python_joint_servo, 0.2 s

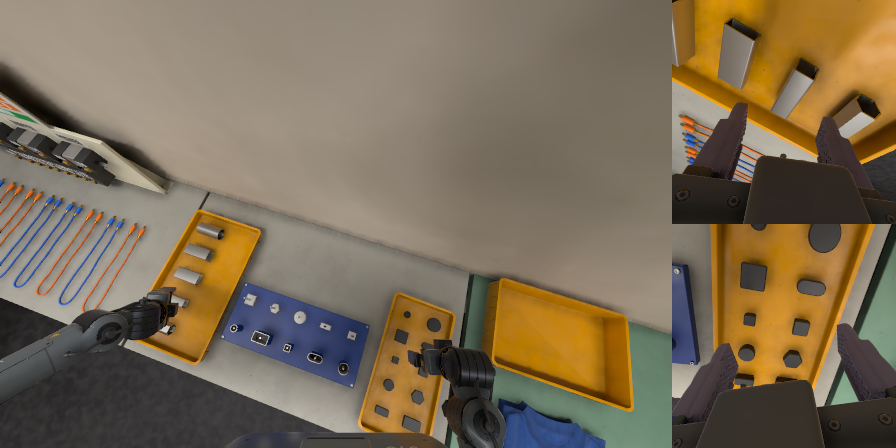R joints -54 0 -1 138 7 -84 -6, 140 -249 173, 0 0 -100, 0 -100 0, 94. L joints -7 79 -49 107 -19 -44 -5, 283 512 109, 27 31 -91, -96 11 -25, 65. Torso joints 633. Base. Head 0 69. Camera 216 0 941, 36 0 -93, 0 -100 0
right.servo_j([-0.943, 0.008, -0.023, 2.404, 0.123, -1.460, -0.102])
right.gripper.move(0.094)
left.servo_j([-0.117, 1.375, -0.862, 1.863, -0.332, -0.776, -0.091])
left.gripper.move(0.065)
torso.move(0.633)
base.move(0.000, 0.000, 0.000)
head.move(-0.001, 1.201)

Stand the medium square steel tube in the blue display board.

right.servo_j([-0.943, 0.007, -0.022, 2.404, 0.123, -1.461, -0.103])
left.servo_j([-0.068, 1.321, -0.864, 1.828, -0.404, -0.907, -0.201])
